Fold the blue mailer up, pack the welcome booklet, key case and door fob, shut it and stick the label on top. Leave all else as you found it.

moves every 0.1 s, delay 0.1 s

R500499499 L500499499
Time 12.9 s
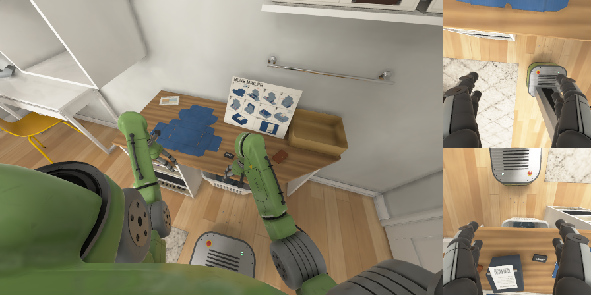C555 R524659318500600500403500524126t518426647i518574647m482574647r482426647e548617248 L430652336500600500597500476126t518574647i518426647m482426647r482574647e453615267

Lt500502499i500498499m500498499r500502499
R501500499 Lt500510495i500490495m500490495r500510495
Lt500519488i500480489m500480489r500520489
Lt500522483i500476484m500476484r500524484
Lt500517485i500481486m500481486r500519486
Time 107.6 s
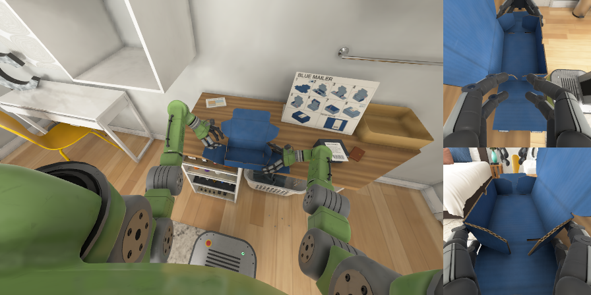C554 R555677358411540520522500598126t519419643i518585641m482572647r482423644e569622283 L493655370564576491481505402029t518523647i518477647m482477647r482523646e444618300

R496500495499500499500 L482473502498489511500
L485478500494482509500
L493491498491475505500
L497497498490471503500
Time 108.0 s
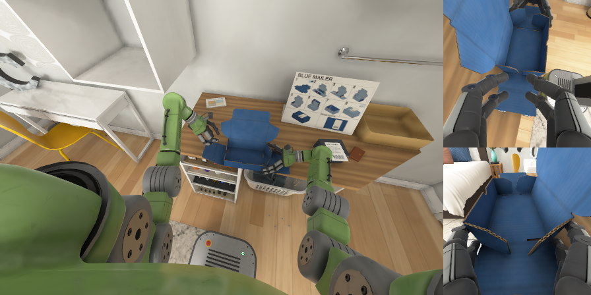C554 R555676357411541520522500598126t519419643i518585641m482573647r482423644e568623283 L487646370555583501507496400029t518523647i518477647m482477647r482523646e445614296

R497500498 L499498498490470502500
L499499497490471502500
L498499497490471502500e514502485
Re517494505 L498498498490470502500e514506489
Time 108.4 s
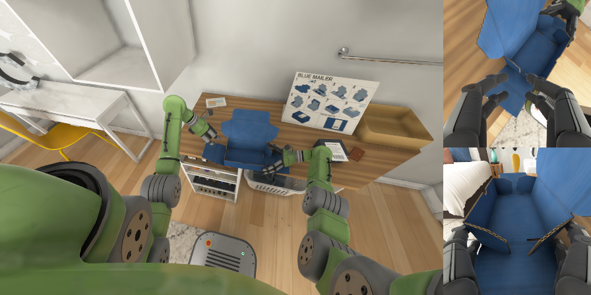C554 R555676357411541520522500598126t519419643i518585641m482573647r482423644e568623282 L487644369550586512550483415029t518523647i518477647m482477647r482523646e445614289

L498498498490471502500
L498498497490471502500
L499498497490470502500
L499498498490470502500
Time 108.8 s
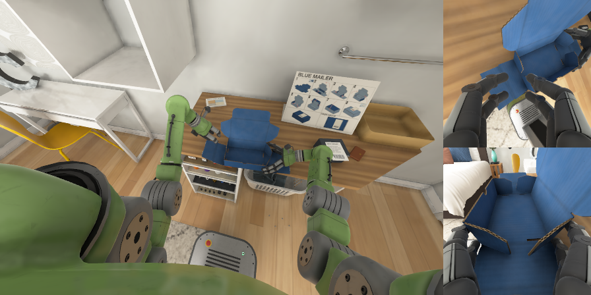C554 R555676357411541520522500598126t519419643i518585641m482573647r482423644e568622282 L487642368540590520582475449029t518523647i518477647m482477647r482523646e447613285

L498498498490473502500
L498500499494484502500
L498502500498494501500
hold
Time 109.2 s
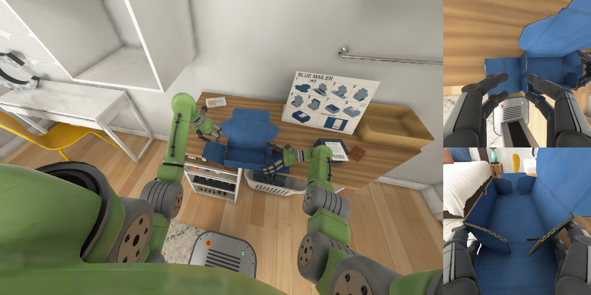C554 R555676357411541520522500598126t519419643i518585641m482573647r482423644e568622283 L487642368532592521593473475029t518523647i518477647m482477647r482523646e448611284

hold
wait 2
R497500497 L498501500
R497499496 L498501499
R497498496 L498501499
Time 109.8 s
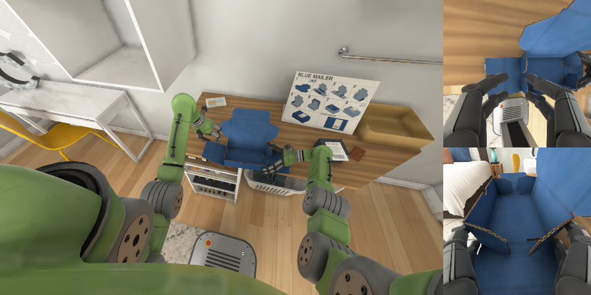C554 R555675357411541520522500598126t519419643i518585641m482573647r482423644e568622282 L487641367532592521593473475029t518523647i518477647m482477647r482523646e448611283

hold
hold
hold
Lt500501500i500499500
Lt500509502i500491502m500491502r500508502
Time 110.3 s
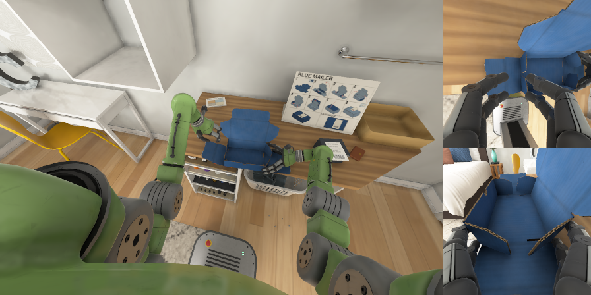C554 R555675356411541520522500598126t519419643i518585641m482573647r482423644e568622282 L487641367532592521593473475029t518523647i518477647m482477647r482523646e448611283

Lt500526504i500475504m500475504r500524504
Lt500540502i500464502m500459502r500541502
Lt501538498i500464499m500459498r500541498
Li500471496r500528496
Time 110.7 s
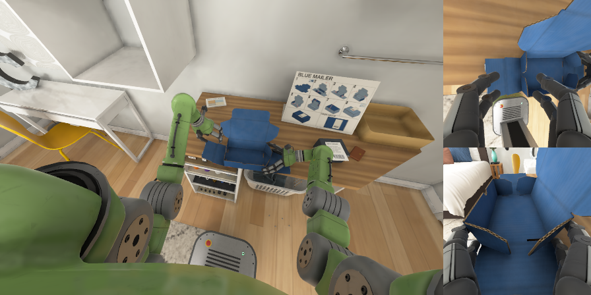C554 R555675356411541520522500598126t519419643i518585641m482573647r482423644e568622282 L487641367532592521593473475091t518556651i518449651m482446651r482554651e448611283

Lt500512496m500487496
Lt500506498
Lt500504499r500502499
hold
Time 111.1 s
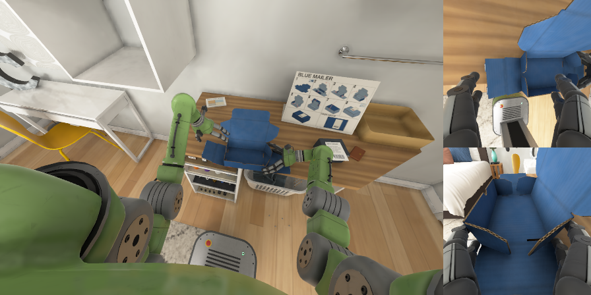C554 R555675356411541520522500598126t519419643i518585641m482573647r482423644e568622282 L487641367532592521593473475126t518574647i518427647m482427647r482573647e448611283

Re519487506 L503502498501500501500t500492500i500503499m500503500r500497499
L523502492505498506500t500486500i500508499m500509500r500491500
L543503487508496511500i500511500m500512500r500488500
L551503483510495513500t500491500i500511500m500511500r500488500
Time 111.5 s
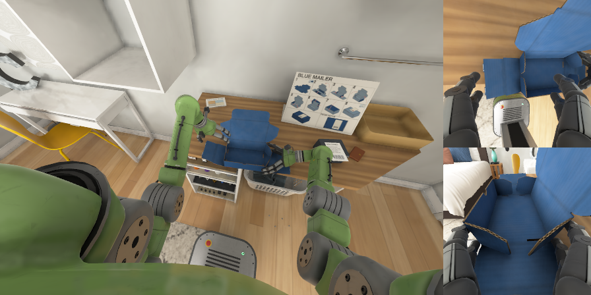C554 R555676356411541520522500598126t519419643i518585641m482573647r482423644e568622282 L494643365526593526595480476116t519564647i518433647m482433647r482567647e452613279

L551506484511495512500t500494500i500512500m500511500r500489500
L545519488508496508500t500495500i500511500m500512500r500488500
L537532493505498505500t500495500i500511500m500511500r500490500
L527540498t500494500i500504500m500504500r500495500
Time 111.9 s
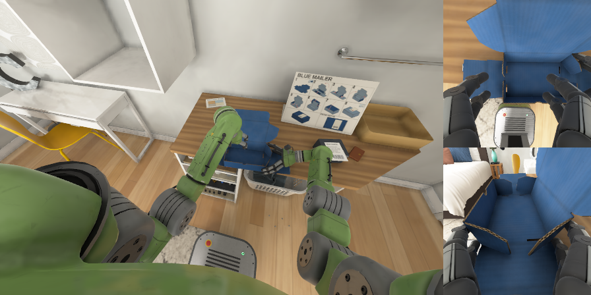C554 R555676357411541520522500598126t519419643i518585641m482573647r482423644e567622283 L515648360509591540598499481093t519556647i518447647m482447647r482552647e459616277

L519542501t500493500i500504500m500503500r500497500
L509537503t500501500i500505500m500505500r500495500
L502531503t500496500i500515499m500515499r500486499
L498530504t500498500i500500499m500501500r500501500
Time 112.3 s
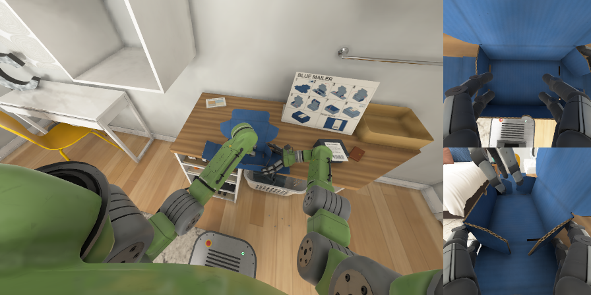C554 R555676356411541520522500598126t519419643i518585641m482573647r482423644e568622282 L523663360507591541598500481082t519552647i518453647m482453647r482546647e461620278

L497528505t500494500i500503500m500502500r500498500
L497524503t500499500i500493500m500493500r500507500
L497520501m500495500
L498517501
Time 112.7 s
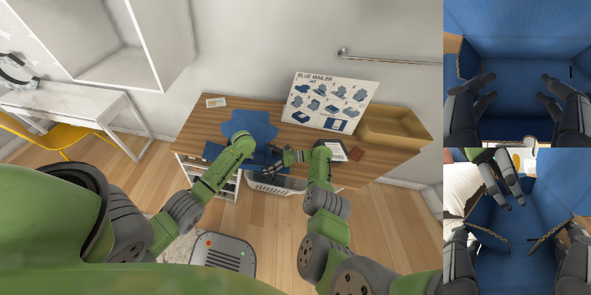C554 R555676356411541520522500598126t519419643i518585641m482573647r482423644e568622282 L523674362508591541598500481076t519547647i518455646m482455647r482545647e462623278

L497516500
L497516500
R497500498 L496519499
Rt500501500i500499500 L495520499r500502501
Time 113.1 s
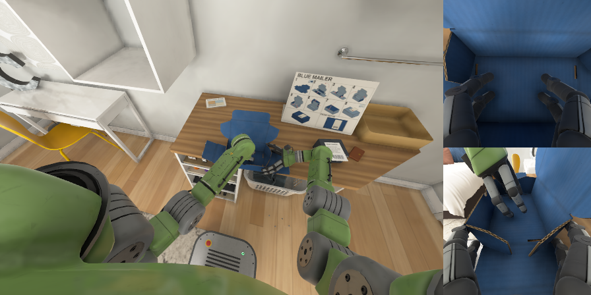C554 R555676357411541520522500598126t519419643i518585641m482573647r482423644e568622283 L524677363508590542598500481079t518548647i518453646m482451646r482546646e462624280

Rt500499499i500501499m500500501r500499499
Rt500498499i500501499m500501500r500498499 Lm500502502r500503502
Rt500497498i500502498m500501499r500497498 Lr500504502
Rt500497498i500502498m500502498r500496498 Lm500503503
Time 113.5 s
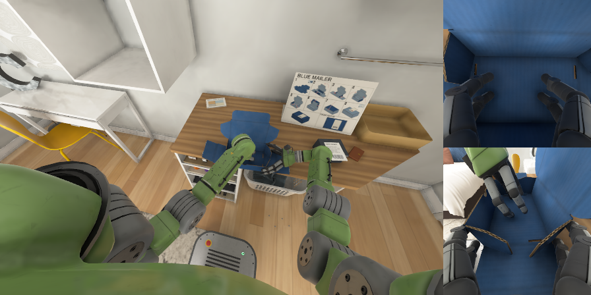C554 R555676357411541520522500598126t519418642i518587639m482575647r482422644e568622284 L525677364508591542598500481079t518548647i518453646m482450645r482546646e463624280

Rt500496498i500503498m500504498 Lr500505502
Rt500497498i500503498m500503498 L495520499
Rm500502499 Lm500503502
R495502499500498500500 Lr500506501
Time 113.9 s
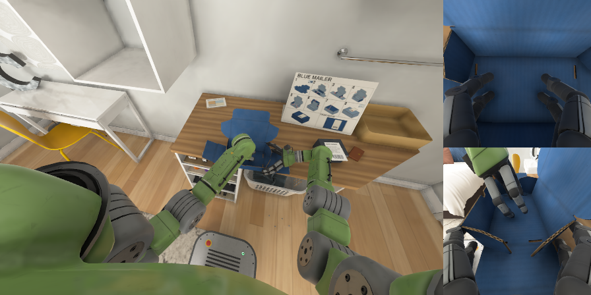C554 R555676357411541520522500598126t519413639i518591636m482578644r482419642e568622284 L525677364508591541598500481079t519548647i518453646m482451646r482546646e463624281

R493502498500496500500
R491502499t500503501i500501499m500499500 Lm500504502r500507501
R489502501t500508504i500493504m500490504r500508503
R487502502t500513506i500483509m500478507r500517506 Lm500505502r500508501
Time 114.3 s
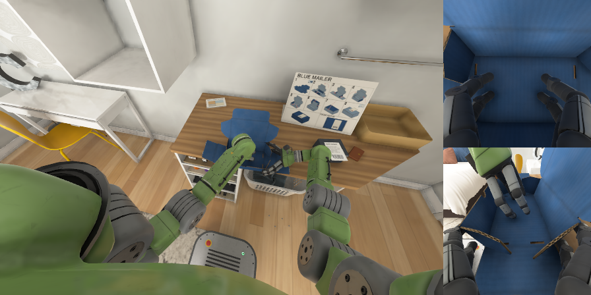C554 R553676357410541518519500598126t519414639i518595633m482581643r482419642e567622285 L524677364508591541598500481079t519548647i518453646m482450646r482546646e462624281

R488502502t500519508i500472513m500463509r500529508 Lr500509501
R490503500t500521508i500470512m500455509r500532507
Ri500481507m500455508r500532506 Lm500506502r500510501
R491503499t500506501i500494502m500467507r500524505
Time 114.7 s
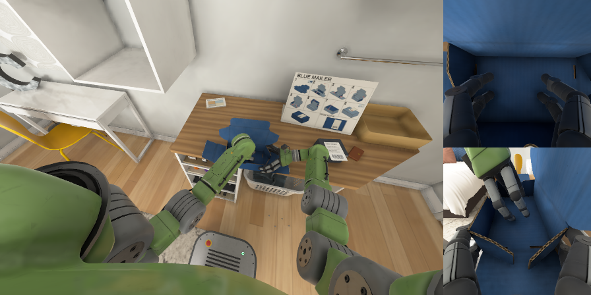C554 R551676358411541518520500598126t518429646i518575643m482575645r482429646e566622285 L524677364508591541598500481079t519548647i518453646m482450646r482545646e462624281

Rt500499499i500504499m500476507r500515504 Lm500507502r500511501
Rt500495498i500510496m500482506r500508503 Lr500512501
Rt500492497i500512494m500486505r500504501
Rt500492497i500505497m500489504r500500501 Lm500507502r500513501
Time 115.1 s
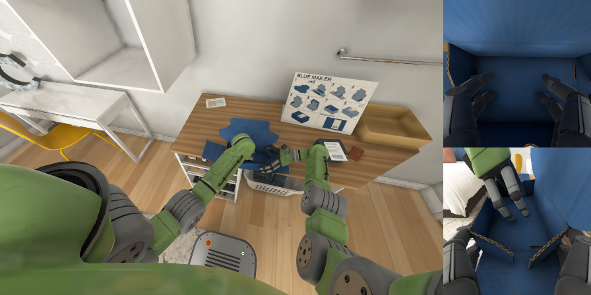C554 R551676358411541518520500598126t518426644i518582641m482577644r482428646e566622284 L524677364508591541598500481079t518548647i518453646m482451647r482546647e462624281

Rt500496499i500504498m500494503r500497499 Lm500507502r500513500
Rt500497499i500503498m500496502r500496498
Ri500504498m500497502r500495498
Rt500501500i500501499m500492503r500499499
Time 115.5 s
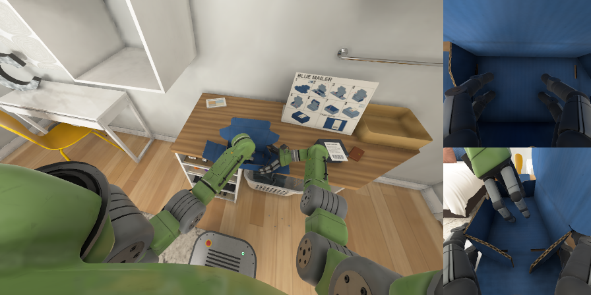C554 R551676358411541518519499598126t518418642i518588637m482580643r482425645e566622284 L524677364508591541598500481079t518548647i518453646m482453647r482548647e463624281

R496503499499499500500t500508504i500491505m500481507r500510504
Rt500517506i500478510m500467509r500525507 Lr500512500
R496503500497499500500t500522507i500471511m500458509r500533507 Lm500505501
R496503500494499501500i500476508m500458508r500531505 L496519499
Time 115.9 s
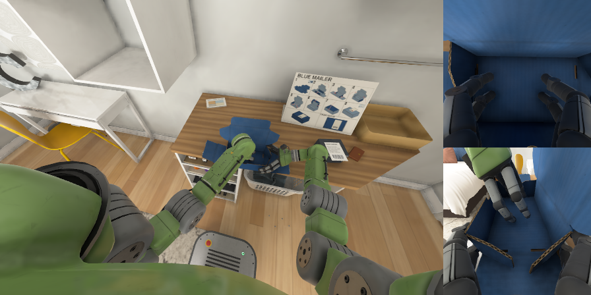C554 R551676358410541517519500598126t518428645i518579641m482577644r482429646e567621285 L524677364508591541598500481079t518548647i518453646m482452647r482547647e463624281

R495503499492499501500t500510503i500482506m500463508r500527505e518492511 L496504498
R495504500490500501500t501502501i500495502m500474507r500515503e518492511 L496482497t500499500i500502501r500507500
R495504498491499501500t501498499i500503499m500483506r500507502e518491512 L495463497500499500500t500493496i500508495m500507495r500492498
Rt500497499i500510496m500489504r500503501e518492510 L491452496t500489490i500512488m500509487r500490499
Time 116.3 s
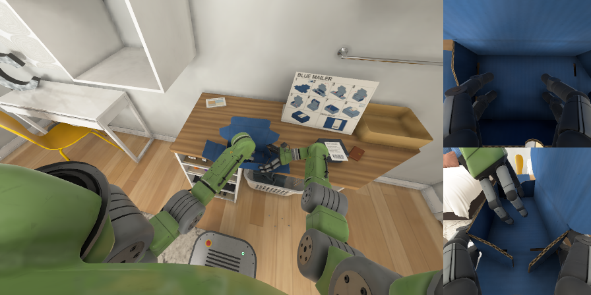C554 R551675358410541515519506598126t518426644i518576642m482575645r482428646e567621286 L524671362508591541598500481078t519547647i518453647m482457647r482555647e462621279

Rt500496499i500512495m500492503r500500501 L481455496499500499500t500489488i500513485m500510484r500489497
R495505496t500496499i500508497m500494503r500498500 L471461498498500497500t500489488i500509489m500508488r500489490e504488503
Rt500497499i500505497m500496502r500497499 L459477503493501493500i500504495m500503495r500486485e498497506
Rt500498499i500503498m500498501r500498499 L450495509488503487500t500496498i500499500m500499500r500491492
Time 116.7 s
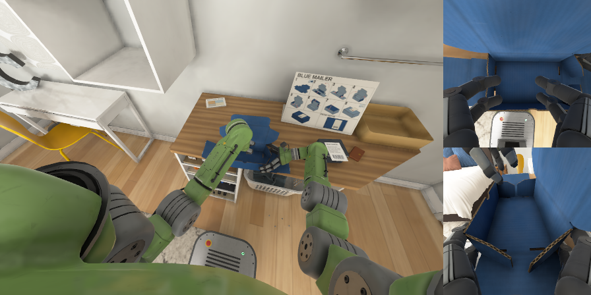C554 R550675357410541513518508598126t519419642i518588638m482577645r482424645e567621286 L515652360511591540598496481047t518532633i518469631m482469631r482538640e456618277

Ri500501499m500496502r500501500 L446505515486504484500t500500505i500504498m500504498r500497503
R496504497497500500500t500508504i500491505m500486505r500513504 L446510516485504483500t500507505i500501499m500501499r500499497
Rt500518507i500477510m500473508r500527507 L448514516486504484500t500501498r500498495
Rt500523508i500469512m500462508r500536507 L450518515488504485500t500498495r500499494
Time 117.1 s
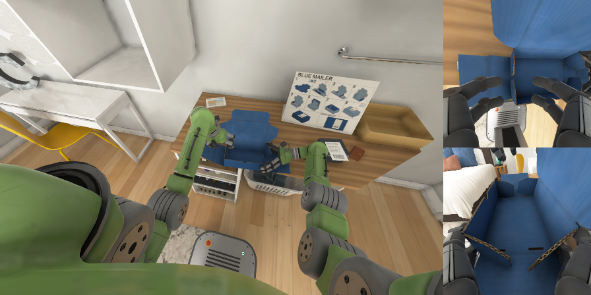C554 R550674357410541514519509598126t519420643i518587638m482577645r482425645e567621286 L494653365535591520593469479047t519534636i518471630m482471630r482532634e448616283

Rt500519505i500476508m500459508 L453523513489504487500t500498497i500501500m500501500r500501501
Rt500509502i500494502m500469507r500521504 L456526512491503490500t500495498i500508498m500508498r500494500
Rt500501501i500504499m500478506r500511503 L471519509494501494500t500501500i500500501m500500501r500501500
Rt500497500i500510496m500485505r500504502 L489509505t500497498i500504499m500504499r500494496
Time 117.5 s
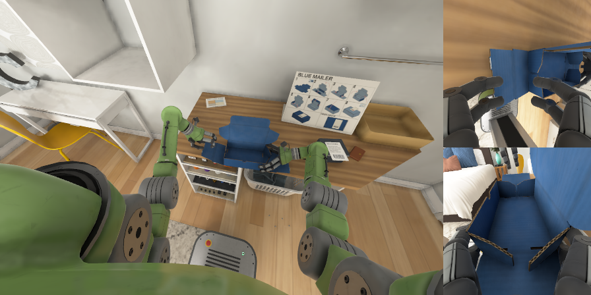C554 R551674357410541514519508598126t518428645i518576643m482576645r482429646e567621285 L476662369553585504584449481039t518529631i518474629m482474629r482529632e441615293

Rt500496499i500513494m500489504r500501501 L498503502t500501500i500495501m500495501r500501499
Rt500496498i500507497m500492503r500499500
Rt500496498i500505497m500495502r500498499 Li500496501m500496501
Rt500497499i500503498m500497502r500497499
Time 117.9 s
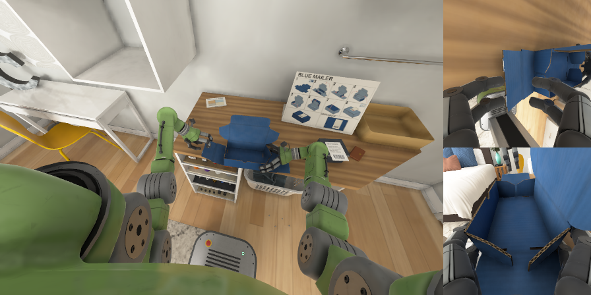C554 R550674357410541513518508598126t518420642i518587638m482576645r482425645e567621286 L475662370553585504584448481043t518530631i518471630m482471630r482529630e441615293

Rt500498499i500504498m500499501r500498499 L499502502r500501500
Rt500504502i500497502m500493503r500507503
Rt500514505i500483507m500481505r500522506
Rt500522507i500469511m500467507r500536507 L499503502
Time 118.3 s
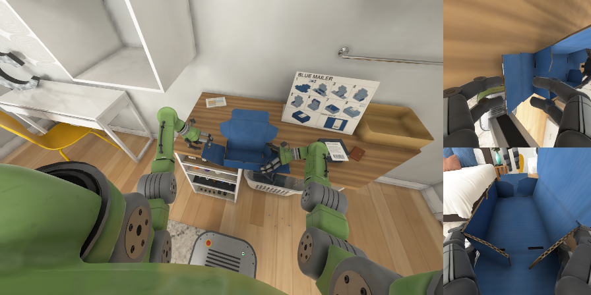C554 R551674357410541513518508598126t518419642i518590637m482577645r482423644e567621286 L475662370553585504584449481044t518530631i518470631m482470631r482530631e441615293

Rt500521506i500471510m500462507r500536506
Rt500513504i500487505m500463507r500528505 L499502502
R496504496498500500500t500503502i500503500m500476507r500515504e518486508 L506501502501500500500e513494492
R496503495500500499500t500496499i500511496m500485505r500505502e516488504 L523501502505499499500e518499484
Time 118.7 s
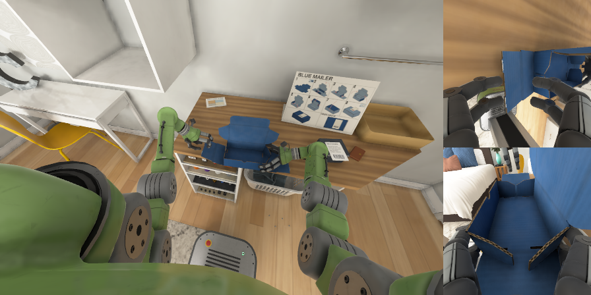C554 R550675357410540513518508598126t518428645i518575643m482576645r482429646e567620286 L475663370553585504584449481044t518530631i518470631m482470631r482530631e442615293

R496502495501500498500t500495498i500514494m500490504r500501501e514495499 L535501503507498498500e520505481
R497500495503500498500t500495498i500512494m500492503r500499500e513499497 L532501505506497499500e519506487
R497498496503500499500t500495498i500505497m500495502r500498499e514498499 L522499509504498499500e516502496
Ri500502498m500497501r500498499e515495503 L511501513
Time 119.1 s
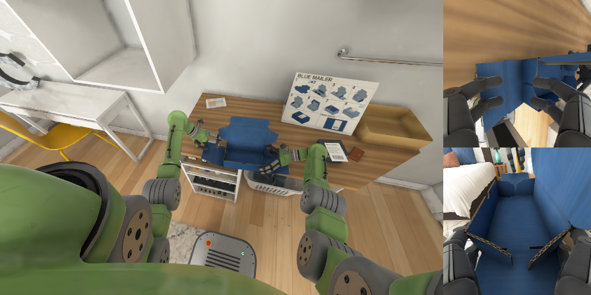C554 R550676356410541515519504598126t518421642i518589637m482576645r482425645e566623283 L488663372554583513584449480044t518530631i518470631m482470631r482530631e445619289

Rt500498499i500502499m500499501r500498499 L505502515
Rt500504502i500497502m500494503r500507503 L503502515
Rt500513506i500484508m500481506r500522507 L502502515
Rt500522507i500471511m500467507r500536507 L502501515501500500500
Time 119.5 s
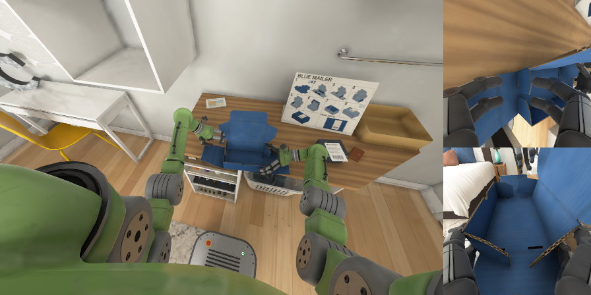C554 R550676356410541516519503598126t518419642i518590637m482577645r482423644e566623283 L492663378554583513583449480044t518530631i518470631m482470631r482530631e446617295

Rt500521506i500472510m500462507r500537506 L502501512
Ri500480507m500458507r500535505 L501501507
Rt500506502i500495503m500469507r500522505 L498502499
Rt500499500i500505498m500478506r500512503 L495502489t500500499
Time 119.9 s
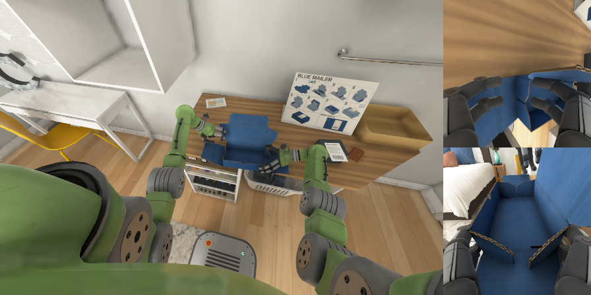C554 R550676356410541517520504598126t519430646i518575643m482577645r482430647e566623282 L493663382554583514583449479044t518530631i518470631m482470631r482530631e447617298

Rt500495499i500511495m500484505r500505502 L492502482
Rt500494498i500512494m500488504r500501501 L491502479
R498500498t500494498i500507497m500493503r500499500 L487502481498500500500
Rt500496498i500504498m500495502r500498499 L477504485496501501500
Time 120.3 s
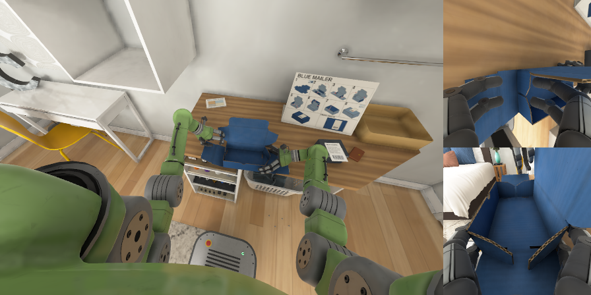C554 R550676356410541516519503598126t519422644i518586638m482576645r482426646e566623283 L490663374554583515583449479044t518530630i518470631m482470631r482530631e445618289

Rt500497498i500503498m500498501r500498499 L468506489494502501500t500500501
Rt500499499r500501500 L462508493493503501500
Rt500505502i500495503m500492503r500509503 L465507497493502501500
Rt500514506i500482509m500479506r500524507 L480505499
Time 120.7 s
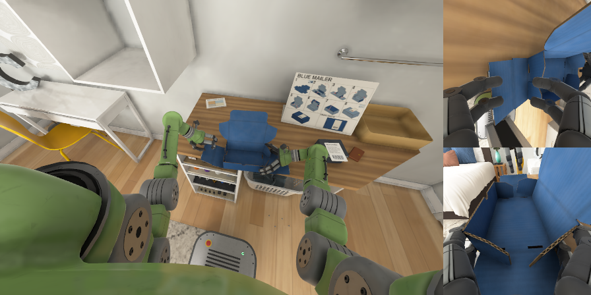C554 R550676356410541516519503598126t519418641i518590636m482576645r482422644e566623283 L476665369554584507583448481044t518530631i518470631m482470631r482530631e441617291

Rt500523507i500469512m500465507r500538507
Rm500462507r500537507
Rt500513503i500488504m500464507r500529505
Rt500504501i500502499m500475506r500517504
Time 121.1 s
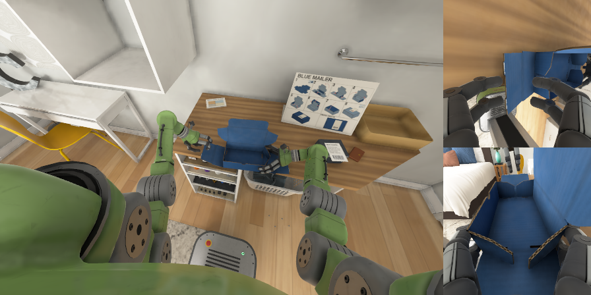C554 R550676356410541516518503598126t519429645i518574644m482576645r482429646e566623283 L474665369553584505584448482044t518530631i518470631m482470631r482530631e441616291

Rt500498500i500511496m500484505r500508503e517486507 L498502502e511492496
R497501498500501499500t500494499i500515493m500490504r500502501 L498503506500502501500e510491501
R497501498500503499500t500493498i500509496m500493503r500499500 L498504510500504501500e510494507
R497502497500503499500t500494498i500506497m500496502r500498499 L499506512500505500500e510498510
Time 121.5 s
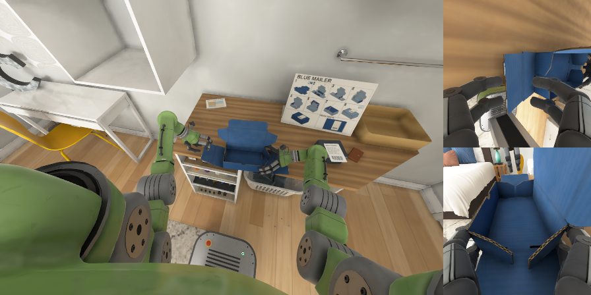C554 R550678356410541517520503598126t519423644i518585639m482576645r482427646e566623282 L473668370553585504584449480044t518530631i518470631m482470631r482530631e441616294

R498500497500503499500t500497498i500504498m500497501r500497499 L499505513500505500500
R498501497499504500500i500504497m500499500r500498499 L499511509500503501500
R498502497500504500500i500501499r500501500 L500518503500501502500
R498501498500502500500t500508503i500489505m500490503r500513504 L505519500
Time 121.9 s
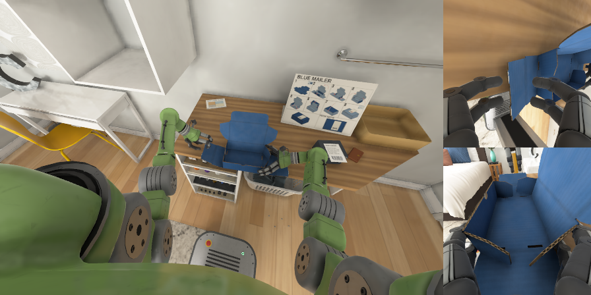C554 R550678355412542521525503597126t519418641i518591636m482576645r482421644e564625278 L474671374552585500583449476044t518530631i518470631m482470631r482530631e441616299

Rt500517507i500476511m500476507r500528508 L510515499501500501500
Rt500523507i500466512m500465507r500538507 L515508498
Ri500475508m500463506r500537506 L518503497500500501500
Rt500512503i500491503m500464507r500528505 L514494498500499503500
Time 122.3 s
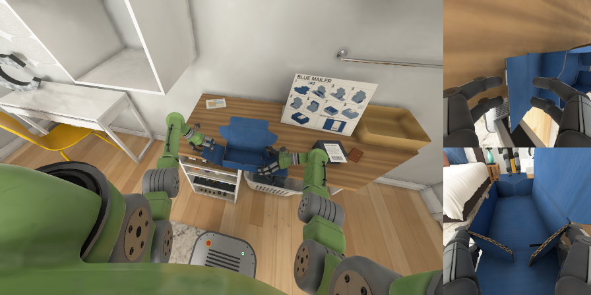C554 R550678355412541522526503597126t519429646i518573644m482575645r482429646e564625278 L479675373551586501583450476044t518530631i518470631m482470631r482530631e443618297

Rt500504501i500502499m500476506r500516504 L509485501502499506500
Rt500499500i500510496m500484505r500508503 L509482501504499508500
Rt500496499i500514494m500489504r500503501 L512482501505499508500
Rt500494498i500509496m500492503r501500500 L514483499504499507500
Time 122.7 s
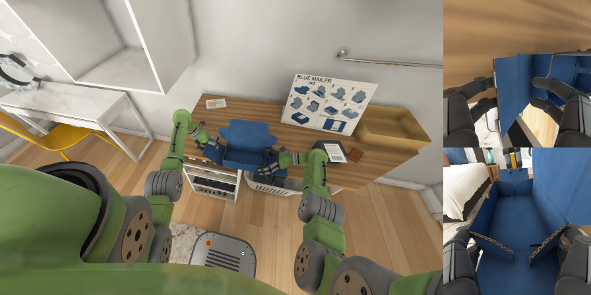C554 R550678355412541522526503597126t519426645i518579642m482576645r482428646e564625278 L484669373543590505588460475044t518530631i518470631m482470631r482530631e447616294

Rt500494497i500506497m500495502r500498499 L514485496503499505500
Rt500495498i500504498m500497502r500498499 L514487494503499504500
Ri500505497m500499500r500498499 L515487493503500504500
R497500498i500502499r500501500 L519488490504500503500
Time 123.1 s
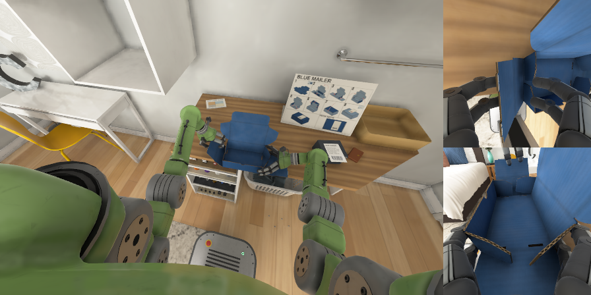C554 R550678355412541522526503596126t519418641i518589637m482576645r482423644e564625278 L491662371535593511591468475044t518530631i518470631m482470631r482530631e450614289

Rt500506502i500494503m500494502r500508503e516494505 L522490487506499503500e517504484
Rt500514506i500481509m500482506r500520507 L525493486506499503500
Rt500523508i500468512m500468508r500535508 L528496486504499503500
Rt500520506i500471510m500464507r500537507 L528500488502499503500
